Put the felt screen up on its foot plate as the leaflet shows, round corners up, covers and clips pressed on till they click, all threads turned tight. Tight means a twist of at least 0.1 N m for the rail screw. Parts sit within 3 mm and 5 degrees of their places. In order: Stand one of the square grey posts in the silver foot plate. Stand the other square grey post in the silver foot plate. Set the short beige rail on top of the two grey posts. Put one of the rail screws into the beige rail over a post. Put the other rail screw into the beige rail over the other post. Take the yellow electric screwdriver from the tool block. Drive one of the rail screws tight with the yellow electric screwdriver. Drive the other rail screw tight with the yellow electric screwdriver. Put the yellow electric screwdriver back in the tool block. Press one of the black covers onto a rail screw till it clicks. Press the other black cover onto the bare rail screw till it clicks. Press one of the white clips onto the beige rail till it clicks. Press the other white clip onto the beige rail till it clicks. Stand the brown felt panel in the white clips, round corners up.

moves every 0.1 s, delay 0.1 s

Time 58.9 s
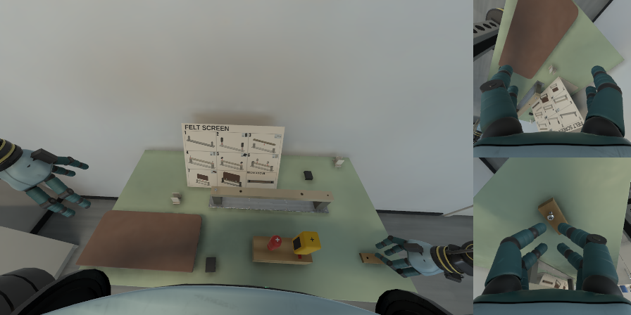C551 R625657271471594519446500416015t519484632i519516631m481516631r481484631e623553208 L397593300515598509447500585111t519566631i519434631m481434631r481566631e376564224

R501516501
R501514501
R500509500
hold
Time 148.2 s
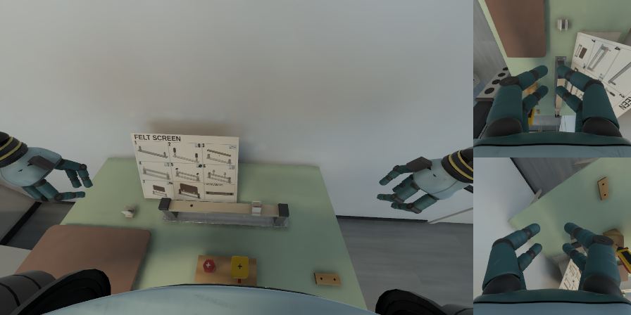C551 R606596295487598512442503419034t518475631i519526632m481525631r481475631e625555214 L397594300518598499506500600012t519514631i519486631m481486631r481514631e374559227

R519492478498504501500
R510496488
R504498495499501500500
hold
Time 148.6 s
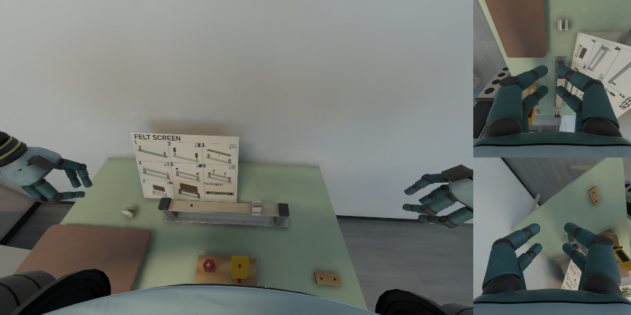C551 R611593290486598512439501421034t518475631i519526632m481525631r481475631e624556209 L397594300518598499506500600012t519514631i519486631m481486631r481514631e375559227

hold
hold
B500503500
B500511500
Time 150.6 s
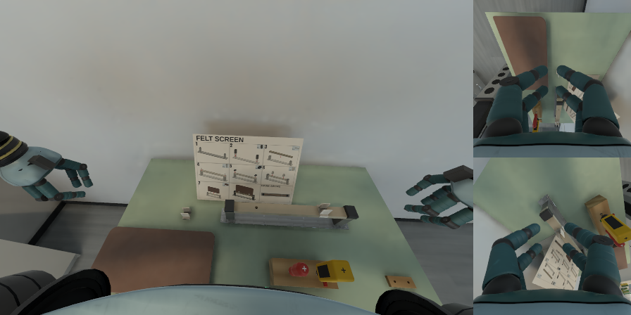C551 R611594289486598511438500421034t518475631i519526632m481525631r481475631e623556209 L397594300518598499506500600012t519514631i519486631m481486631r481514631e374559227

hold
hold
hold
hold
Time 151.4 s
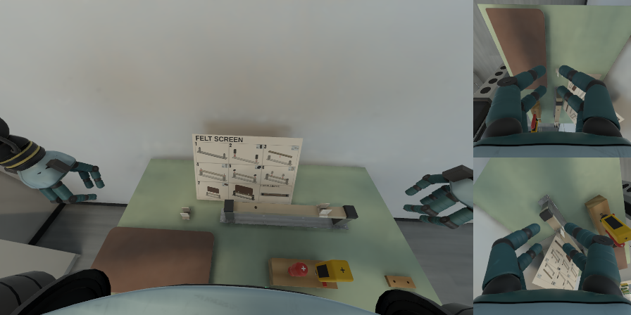C551 R611593289486598511439500421034t518475631i519526632m481525631r481475631e624556209 L403600301519598499505500600023t519521631i519481631m481481631r481519631e374559228

L553548508500499494500
L555549508500498494500
L555549508501498494500
L555549508501498495500
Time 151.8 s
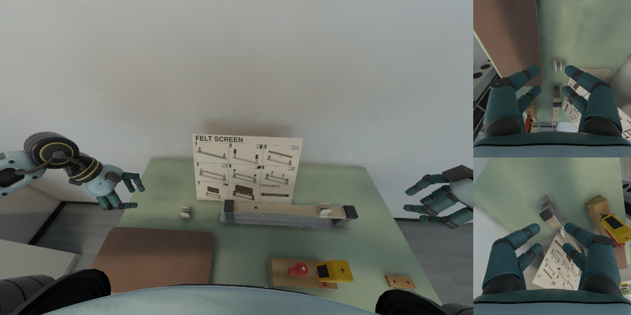C551 R611593289486598511439500421034t518475631i519526632m481525631r481475631e624556209 L422618304525597498504501600036t519526631i519474631m481474631r481526631e373556236

L555549508501498495500
L554549508501498494500
L550549507501499494500e513504555
L544547506501499495500
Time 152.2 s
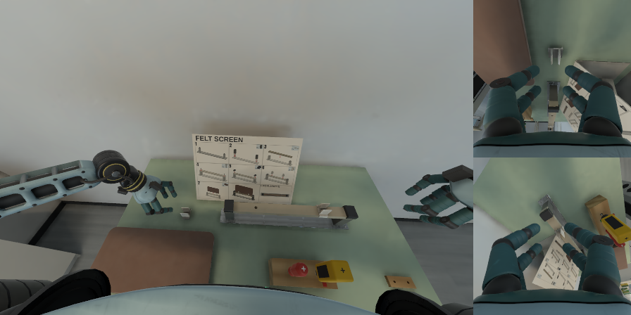C551 R611593289486598511439500421034t518475631i519526632m481525631r481475631e624556209 L442636308530595498502501600036t519526631i519474631m481474631r481526631e375556254

L529540504
L515531501
L505518499
L501508499
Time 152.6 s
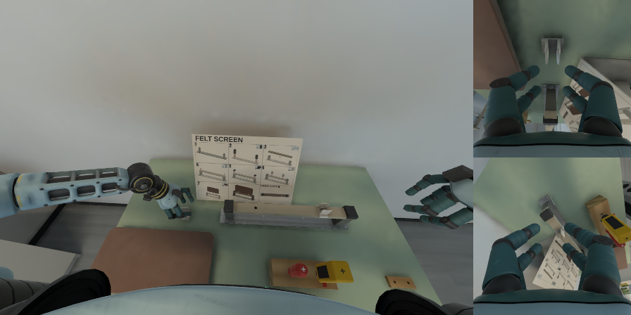C551 R611594289486598511439500421034t518475631i519526632m481525631r481475631e623556208 L452650309533594499501501600036t519526631i519474631m481474631r481526631e380559270

hold
hold
hold
L498509499500500499500
L497518499
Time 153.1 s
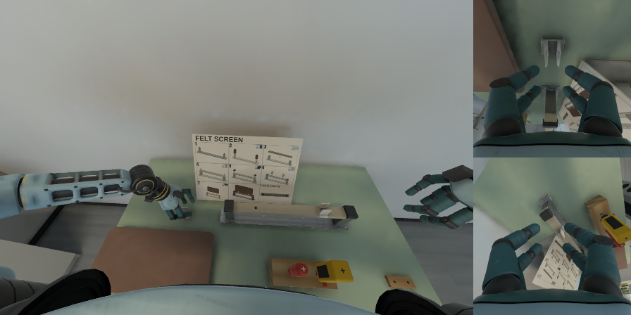C551 R611593289486598511439500421034t518475631i519526632m481525631r481475631e623556209 L452651309534594499501500600036t519526631i519474631m481474631r481526631e381559271

L497523499501500499500
L499521500
L499519500
L500516499
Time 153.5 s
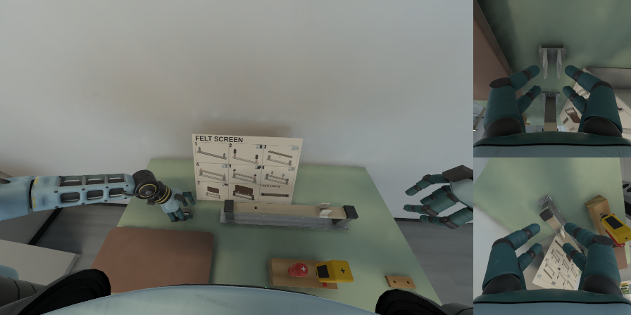C551 R611593289486598511439500421034t518475631i519526632m481525631r481475631e624556209 L451658309535594500501500600036t519526631i519474631m481474631r481526631e382562273

L499510499
hold
hold
hold
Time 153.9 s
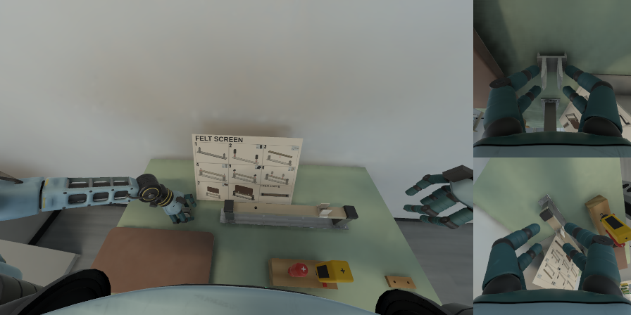C551 R611593289486598511439500421034t518475631i519526632m481525631r481475631e623556209 L451662309535594500501500600036t519526631i519474631m481474631r481526631e383563274

Lt500495500i500506500m500506500r500494500
L500500499t500489500i500512500m500512500r500488500
Lt500489500r500489500
Lt500496499i500507498m500507498r500493498
Lt500491496i500516493m500514494r500486494
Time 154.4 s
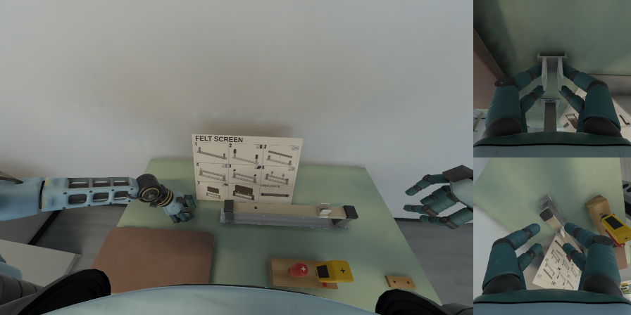C551 R611593289486598511439500421034t518475631i519526632m481525631r481475631e623556209 L451662309535594500501499600022t519519631i519480632m481484631r481516631e383563274

Lt500484493i500526487m500522489r500478489
Lt500482493i500527487m500522489r500479489
Lt500481492i500528486m500516491r500484491
Lr500486492
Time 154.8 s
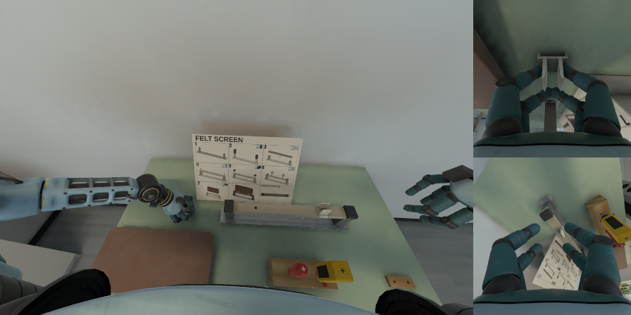C551 R611593289486598511439500421034t518475631i519526632m481525631r481475631e623556209 L451663309535594500501499600020t519518630i519482630m481495626r481506626e383563274

Lm500514492
hold
hold
L502484499
L506468499e494488493
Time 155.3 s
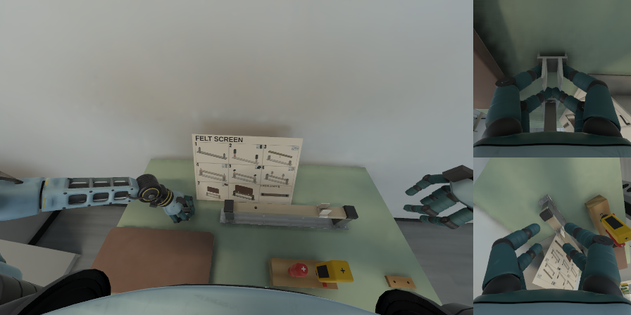C551 R611593289486598511439500421034t518475631i519526632m481525631r481475631e623556209 L451663309535594500501499600020t519518630i519482631m481495626r481505626e383563274

L517451499e496484496
L530443498e500484503
L539438497499501500500e505484511
L544437497e509482518
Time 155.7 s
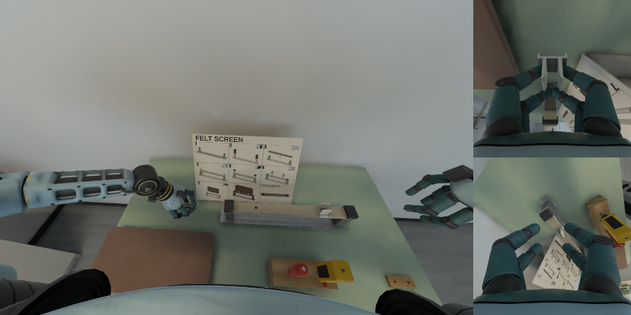C551 R611593289486598511439500421034t518475631i519526632m481525631r481475631e624556209 L459645309535594501501499600020t519518630i519482631m481495626r481505626e382557274

L550442497499502499500e517483528
L557451496e528482538
L566469495
L572485496500501500500
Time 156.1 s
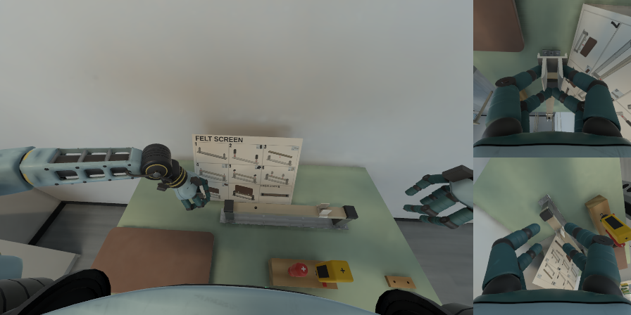C551 R611594289486598511439500421034t518475631i519526632m481525631r481475631e624556209 L474627309535594500502499600020t519518630i519482631m481495626r481505626e387552282

L577496496500501499500
L578500496500501499500
L576503495e570505535
L570506494501501498500e568506526
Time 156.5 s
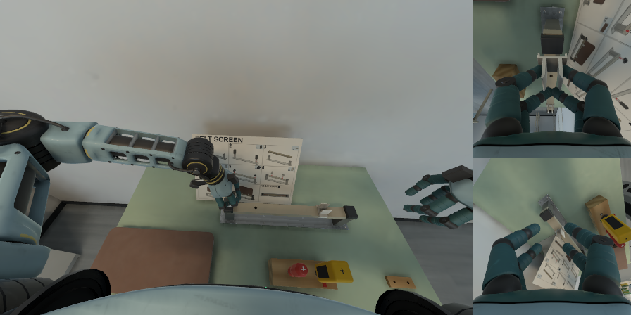C551 R611594289486598511439500421034t518475631i519526632m481525631r481475631e623556208 L501624308534594499504500600020t519518630i519482631m481495626r481505626e409551300

L551512496501501498500
L529518497
L510516498
hold
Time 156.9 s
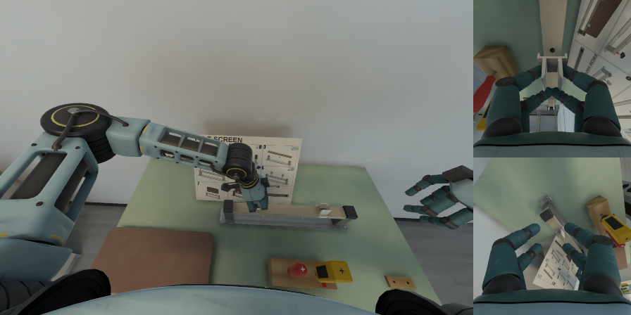C551 R610594289486598511439500421034t518475631i519526632m481525631r481475631e623556208 L521628307534594499505500600020t519518630i519482631m481495626r481505626e428554307

hold
hold
hold
L497501500500501498500
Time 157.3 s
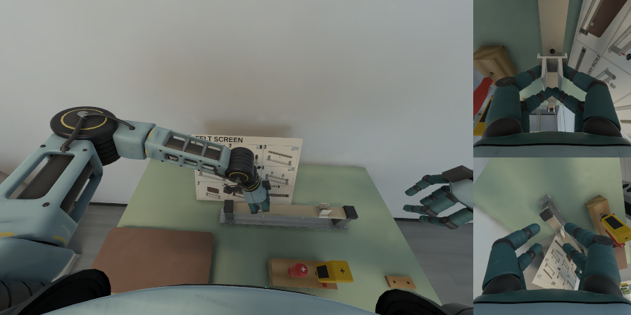C551 R611594289486598511439500421034t518475631i519526632m481525631r481475631e623556208 L522630306535594499505499600020t519518630i519482631m481495626r481505626e429556307

L494503501499502497500
L494508501
L496513500
L498514499
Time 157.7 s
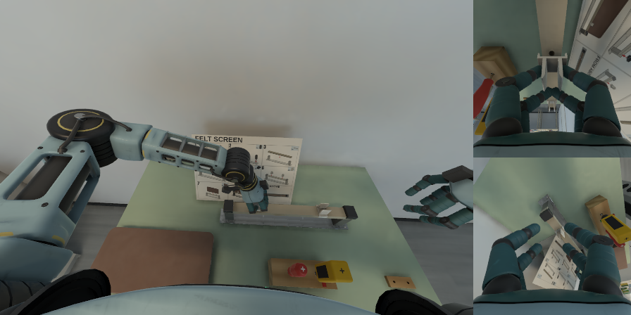C551 R611594289486598511439500421034t518475631i519526632m481525631r481475631e623556208 L521632307538593497507500600020t519518630i519482631m481495626r481505626e427558307

L499512499
L500509499
L499508499
L499507499
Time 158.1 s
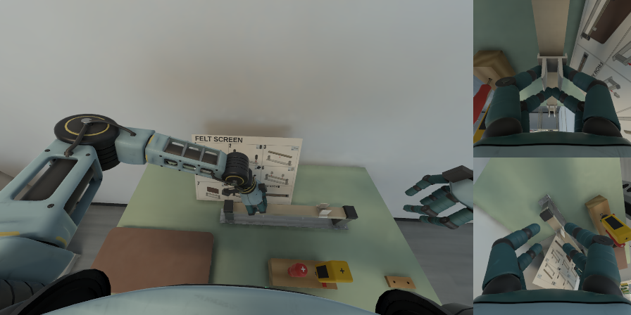C551 R611594289486598511439500421034t518475631i519526632m481525631r481475631e623556208 L521636307537593497507500600020t519518630i519482631m481495626r481505626e427560307

L498508499
L499511499
L499513499
hold
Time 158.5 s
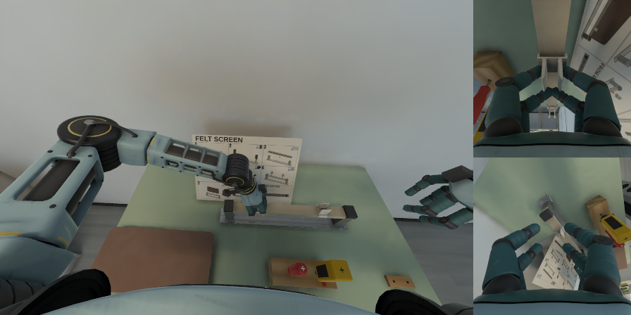C551 R611594289486598511439500421034t518475631i519526632m481525631r481475631e623556209 L521637307537593498507500600019t519518629i519482630m481495626r481505626e428560308

L498513500
L498513500
hold
hold
L499505500
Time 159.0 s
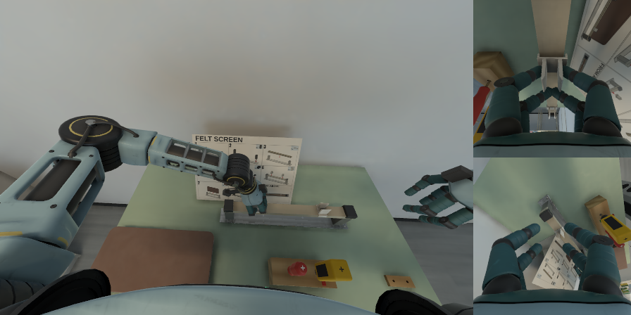C551 R611594290486598511439500421034t518475631i519526632m481525631r481475631e623556210 L521637308537593498507499600019t519518629i519482630m481495626r481505626e428560308

L499497500500500500500
L499492500500500499500
L499488499
L499486498
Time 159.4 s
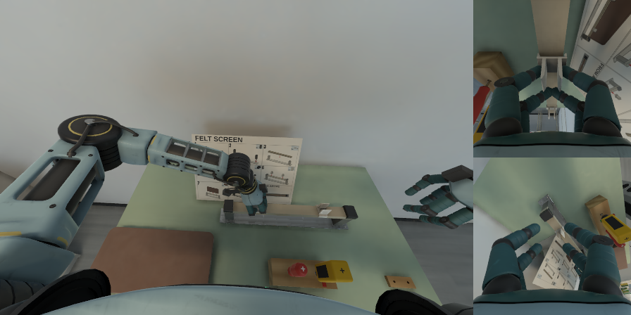C551 R611594289486598511439500421034t518475631i519526632m481525631r481475631e623556209 L521636307536593498507500600020t519518629i519481630m481495626r481505626e428560307

L499486497e497492500
L499489498e498493500
Re500501501 L498491500e499492501
hold
